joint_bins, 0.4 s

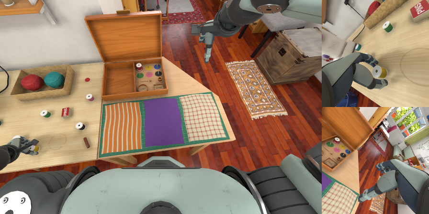R joints 151 30 58 111 65 -12 -12, 489 -144 1067, 0 0 -100, 100 0 0, 81, tips 13 -10 103, 18 89 104, 3 90 105, -11 90 102. L joints 95 131 72 125 50 35 -56, 222 564 775, -1 0 -100, -61 -80 0, 50, tips 12 -8 104, 20 -70 105, 6 -71 106, -8 -34 56. Torso joints 647. Base. Head 0 62. Camera 116 2 1361, 47 0 -88, 0 -100 0

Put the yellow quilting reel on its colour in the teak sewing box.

128 128 128 128 128 128 128 255 128 128 128 128 128 128 128 128 128 128 128 128 128 128 128 128 128 128 128 121 128 124 128 128 132 128 128 132 128 128 128 128 128 128 128 128 128 128
